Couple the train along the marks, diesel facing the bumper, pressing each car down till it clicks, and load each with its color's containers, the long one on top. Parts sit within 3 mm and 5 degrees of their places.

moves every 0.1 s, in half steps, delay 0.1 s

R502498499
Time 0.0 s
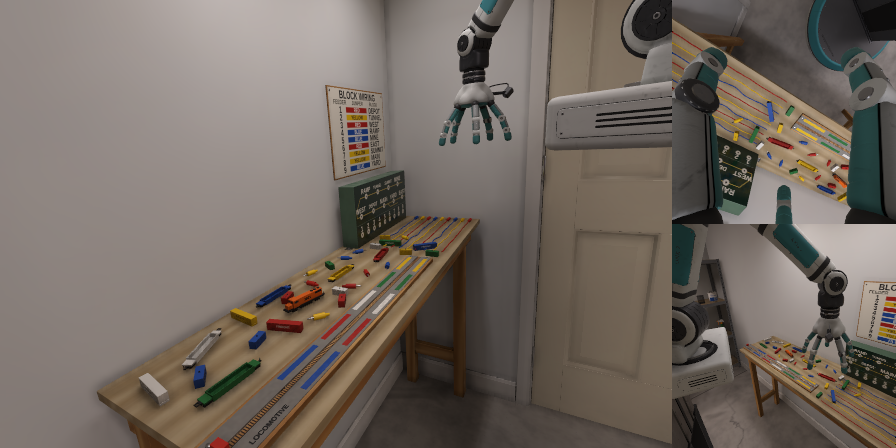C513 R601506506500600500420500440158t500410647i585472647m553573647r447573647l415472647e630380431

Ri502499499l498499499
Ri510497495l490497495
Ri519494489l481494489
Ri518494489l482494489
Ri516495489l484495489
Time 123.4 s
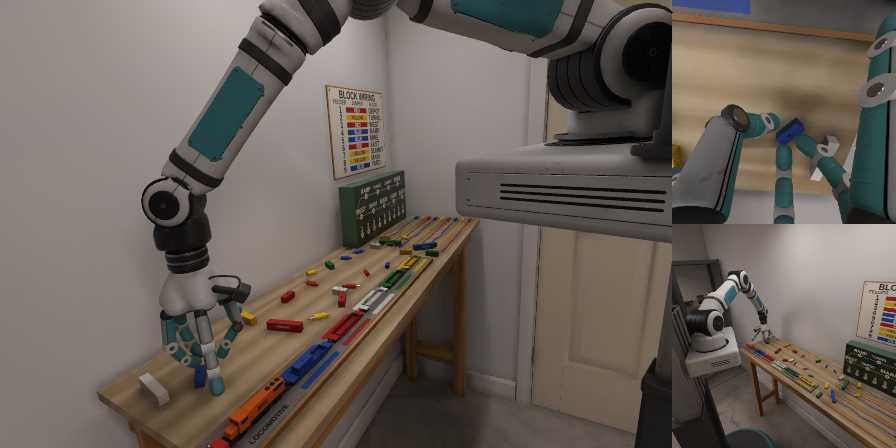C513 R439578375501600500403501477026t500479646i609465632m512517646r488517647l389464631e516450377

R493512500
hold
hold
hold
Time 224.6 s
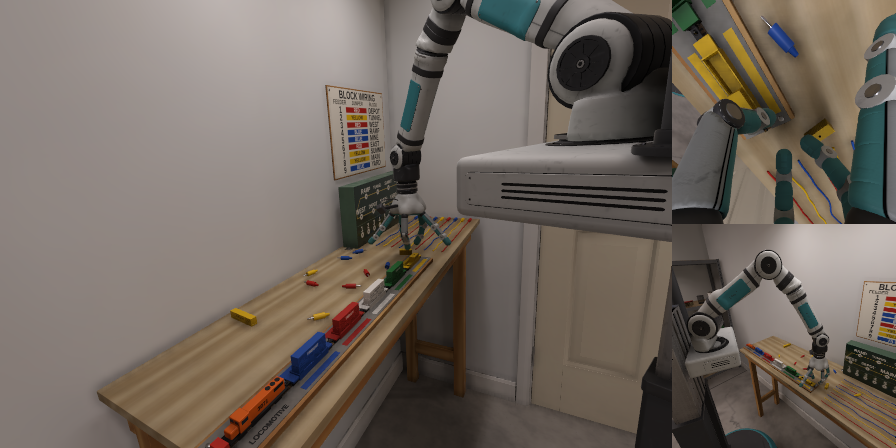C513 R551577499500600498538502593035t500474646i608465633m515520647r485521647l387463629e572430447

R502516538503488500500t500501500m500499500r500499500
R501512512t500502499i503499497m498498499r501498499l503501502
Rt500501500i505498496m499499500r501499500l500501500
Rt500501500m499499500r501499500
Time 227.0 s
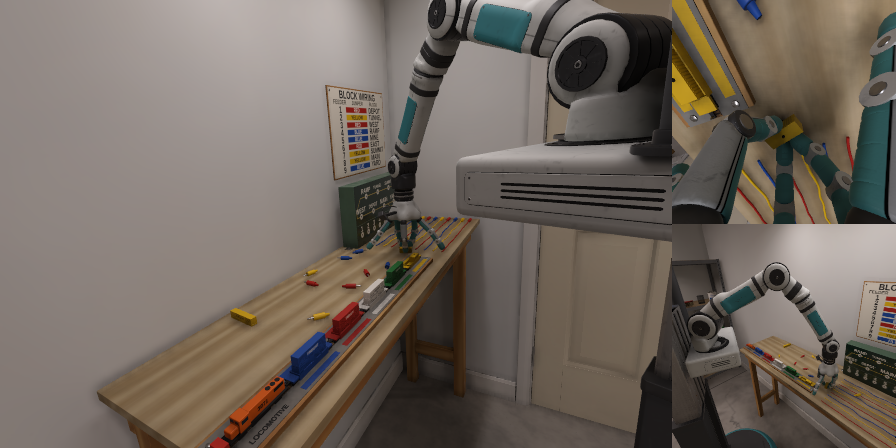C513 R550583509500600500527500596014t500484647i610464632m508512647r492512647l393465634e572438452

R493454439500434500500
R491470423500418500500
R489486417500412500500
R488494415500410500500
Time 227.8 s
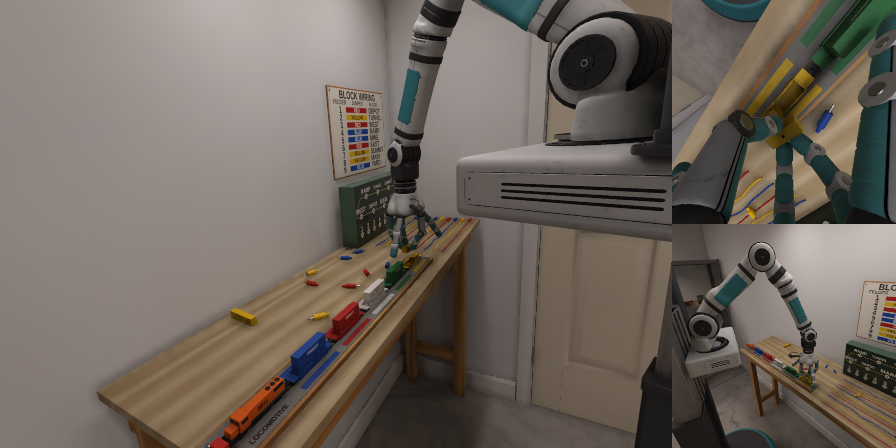C513 R546574480500600500427500568015t500484647i609464633m508512647r492512647l394466635e569421438

R500512483498482501500
R501506494
hold
Rm500497498r499497499
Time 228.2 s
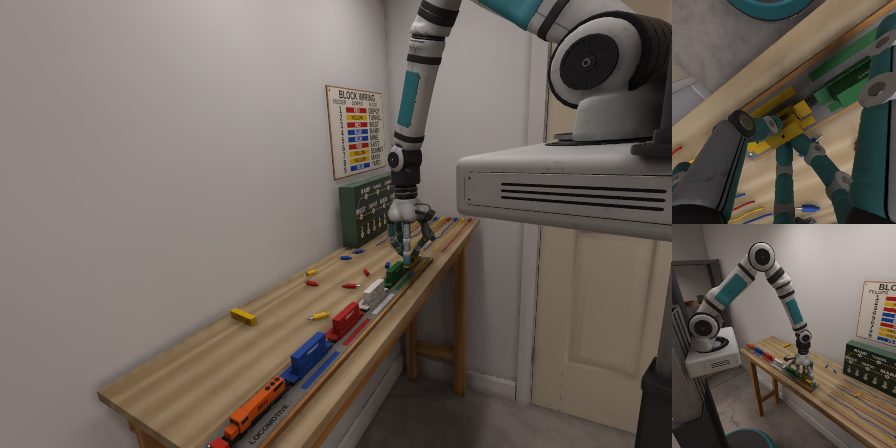C513 R546576475500600500415500553015t500484647i609464633m508512647r492512647l394466635e567421437

hold
R501500502
R500504500
R500508500500502500500
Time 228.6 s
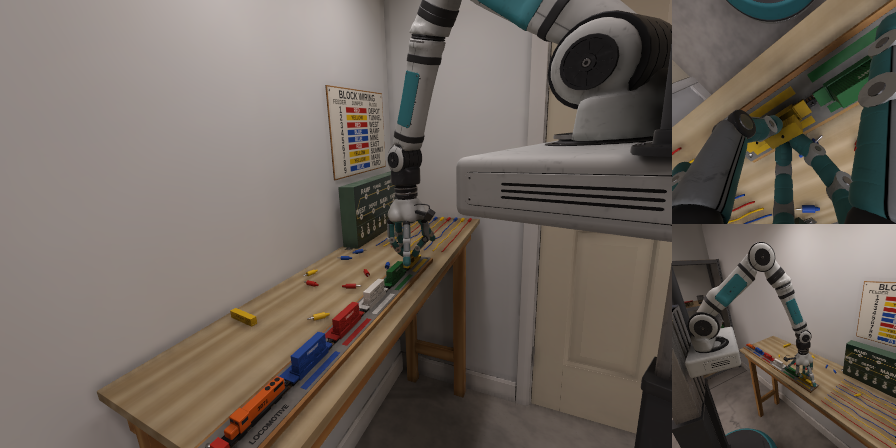C513 R546577475500600500415500553014t500484647i609464633m508512646r491511647l394466635e567422437

R501508502
R504508502
R504506502
R504506502
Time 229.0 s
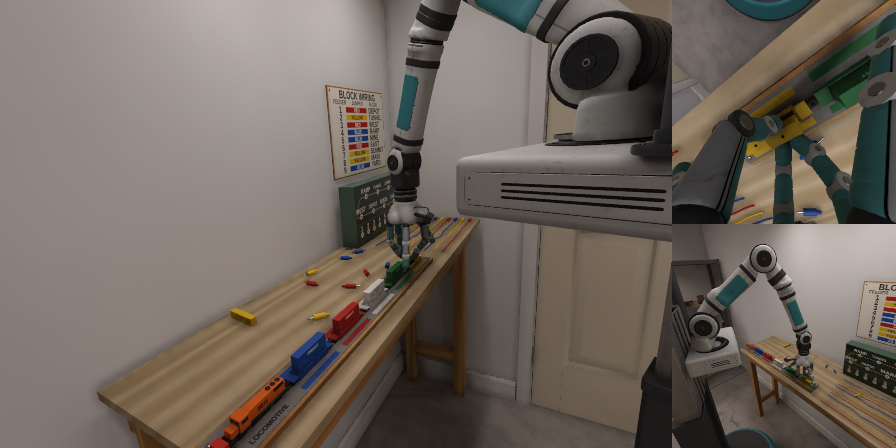C513 R546579475501600500416501554014t500483647i609464633m508512646r491511647l394466635e566423439

R503508500
R502510499
R500510497
Rt500502499m500499500r500499500
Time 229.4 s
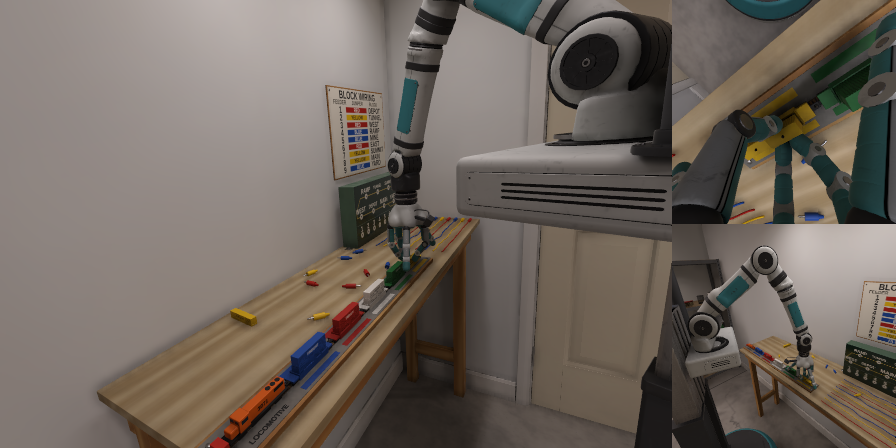C513 R546581476501600500416501554014t500483647i609464633m508512646r491511647l394466635e566425440

Rt500501500m500501500r500501500
Rt500499500
Rm501501500r499501500
Rt500499499m501501500r499502500
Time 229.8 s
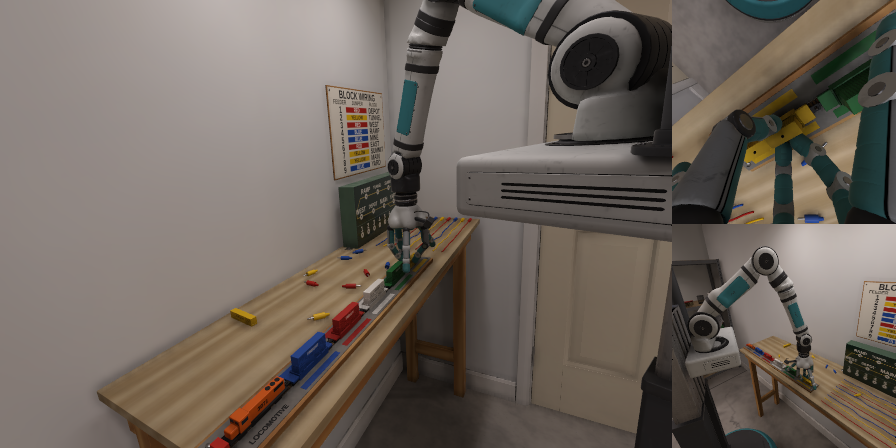C513 R546581476500600500416500554015t500483648i609464633m508512646r491512646l394466635e566425440

R502500499t500499499m502501500
Rt500496500m503503500r497505501
Rr496506501
Rt500498500
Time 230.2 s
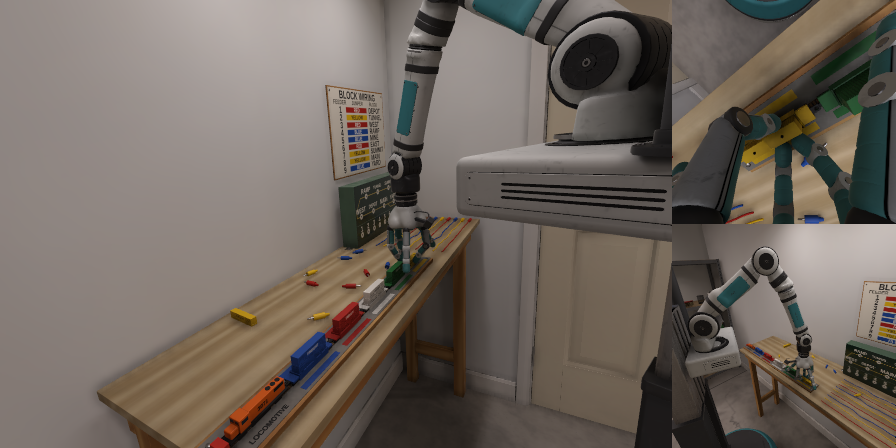C513 R545581475500600500416501554021t500479647i609464633m510514646r490513646l394466635e566425440

Ri502499498m501502500l497499498
Rt500501499i503499497r500501500l495498496
Rt500501500i503499497r501499500l495498496
Ri503499497r501499500l497499497
Ri504499496l498499498
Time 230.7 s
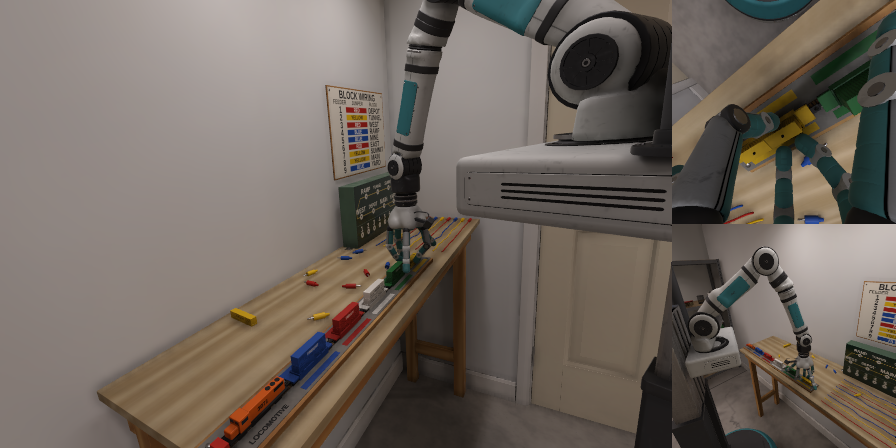C513 R545581475500600500416501554026t500479646i609464632m512516646r487517647l390464632e566425440

Rl498500498
R502490499
R502472499l499500499
R479460485t500497500i503499497m502503501r498503500
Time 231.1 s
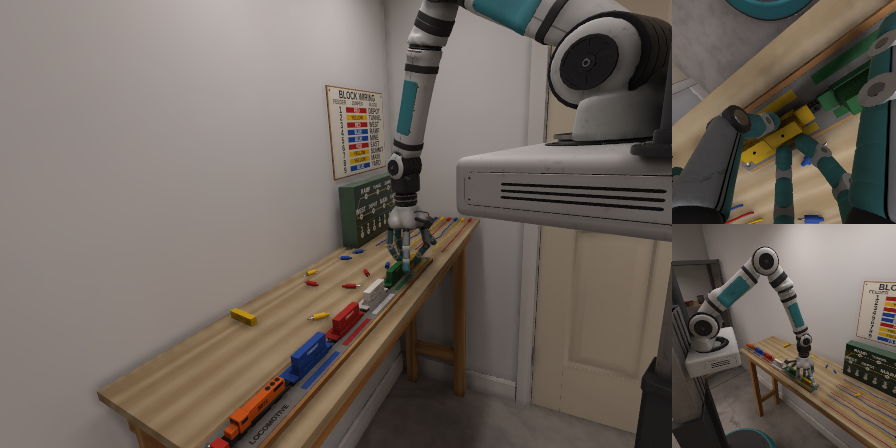C513 R545581476500600500416501554025t500479647i610464632m512516646r488517647l388464630e566425440

R441460463500502500500t500493500m504506501r496506500
R407470446t500490500m506508500r494508500
R388480437500504500500t500492500m505507500r495507500
R383488434i504499496
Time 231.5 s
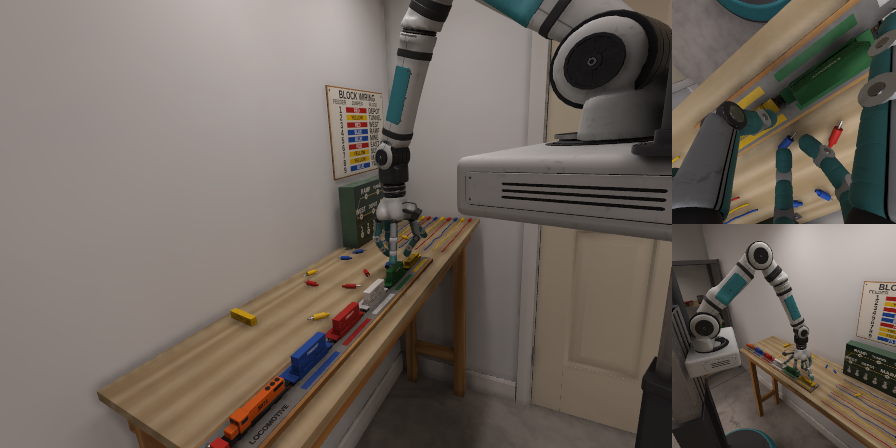C513 R534573469501600500416500554036t500473647i610464632m515521647r485521647l387464629e561420432

R382492432500504503500
R384496431
R384498431498502501500
R385498433498502501500
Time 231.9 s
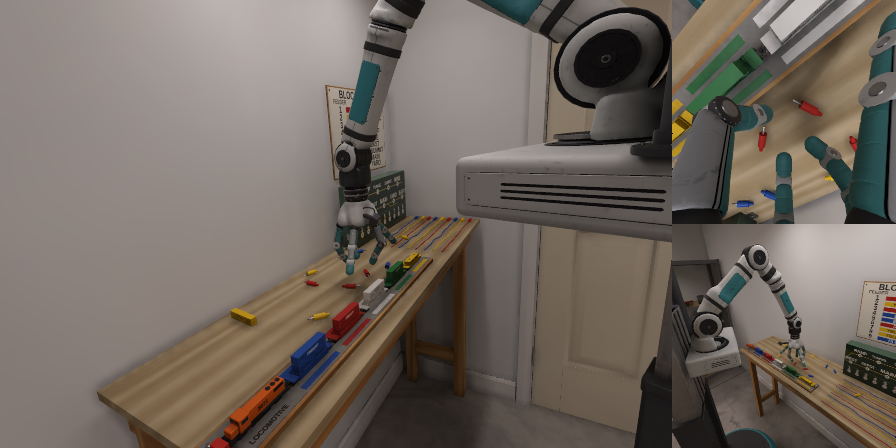C513 R506572453501600500418500557047t500469647i611464631m518525647r481525647l387464629e546422419

R385498433498504501500
R383500434
R382502432500504503500
R383504434
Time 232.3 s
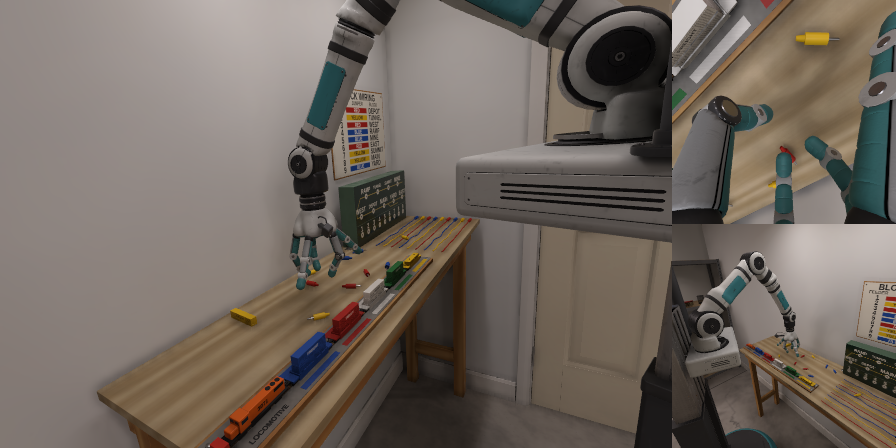C513 R480572439501600500419501559047t500469647i611464631m518525647r481525647l387464629e534429410

R385506433501504502500
R390512436
R398520440498502501500
R423528455498502501500
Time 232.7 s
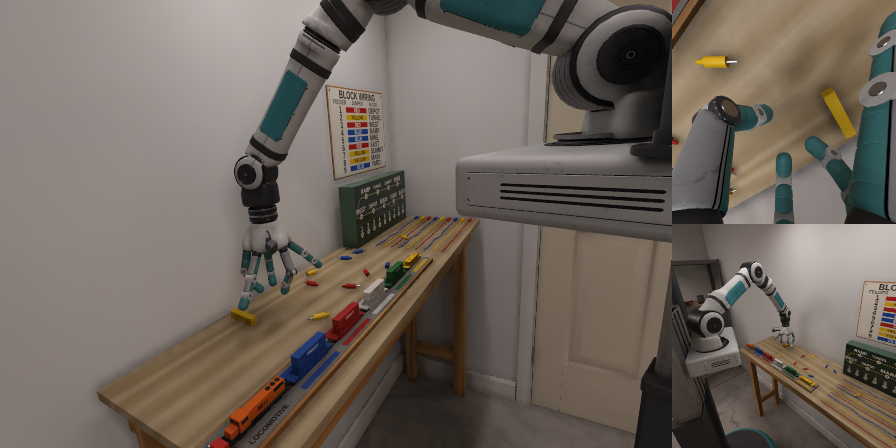C513 R458574426501600501421500561047t500469647i611464631m518525647r481525647l387464629e526438404

R460532475
R487524492
hold
hold
